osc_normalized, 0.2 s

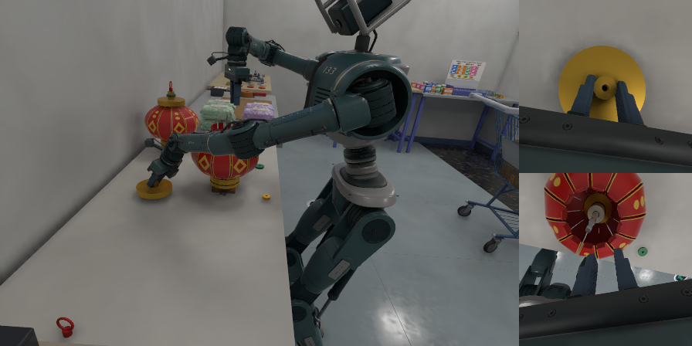R 390 -167 1095, 0 0 -100, 43 -90 0, 24. L 657 -50 809, 52 -24 -82, -41 -91 0, 29. Base. Camera 313 933 1319, -3 -91 -41, -100 -1 8

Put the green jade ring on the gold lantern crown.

[-0.067, -0.186, -0.159, 0.000, -0.001, -0.355, -0.08, -0.024, -0.004, 0.196, 0.003, 0.006, -0.039, 0.71, 0.000, 0.000, 0.000]
